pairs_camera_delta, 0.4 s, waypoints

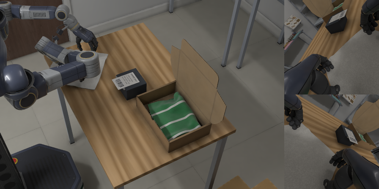R -332 -93 1863, -1 66 75, 100 3 -2, 47, tips 15 16 124, 21 78 125, 4 78 125, -12 79 122, -28 81 109. L -297 -237 1993, 0 66 75, -95 -23 21, 49, tips 15 -15 124, 21 -79 126, 4 -78 125, -13 -79 121, -27 -81 109. Base. Camera 1380, 0 -66 -75

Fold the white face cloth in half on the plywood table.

R: position x=-33 y=-4 z=+5 rotation rx=-0.1 ry=-0.1 rz=+0.1 thumb thumb_x=+0 thumb_y=+0 thumb_z=+0 index index_x=+0 index_y=+0 index_z=+0 ring ring_x=+0 ring_y=+0 ring_z=+0 little little_x=+0 little_y=+0 little_z=+0 | L: position x=-34 y=-3 z=+3 rotation rx=-0.1 ry=-0.6 rz=-0.1 thumb thumb_x=+0 thumb_y=+0 thumb_z=+0 index index_x=+0 index_y=-1 index_z=+0 little little_x=+0 little_y=+0 little_z=+0 | base forward=+0 left=+0 turn_left=+0.0
